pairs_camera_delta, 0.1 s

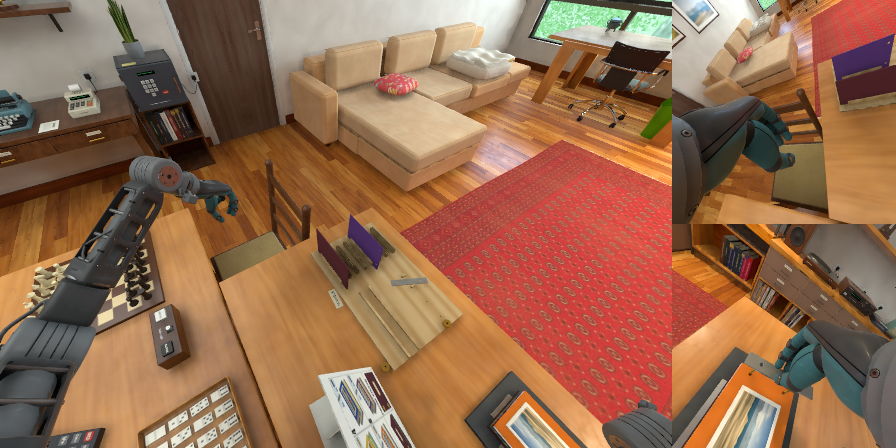R 535 514 475, -1 65 76, 55 64 -54, 7, tips 15 36 124, 23 56 125, 6 59 125, -10 42 56. L -320 -27 738, -1 71 71, -49 61 -62, 20, tips 15 -29 124, 24 -64 125, 6 -64 125, -10 -40 66. Base. Camera 817, 0 -66 -75

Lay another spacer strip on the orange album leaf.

R: position x=+0 y=+2 z=+2 rotation rx=-0.2 ry=-0.1 rz=-0.1 grip=-7 thumb thumb_x=+2 thumb_y=+8 thumb_z=-2 index index_x=+0 index_y=-2 index_z=-1 middle middle_x=+0 middle_y=-3 middle_z=-2 ring ring_x=+0 ring_y=+0 ring_z=+0 | L: position x=+0 y=+0 z=+0 grip=-1 thumb thumb_x=+0 thumb_y=+0 thumb_z=+0 index index_x=+0 index_y=+0 index_z=+0 middle middle_x=+0 middle_y=+0 middle_z=+0 ring ring_x=+0 ring_y=+0 ring_z=-1 | base forward=+0 left=+0 turn_left=+0.0
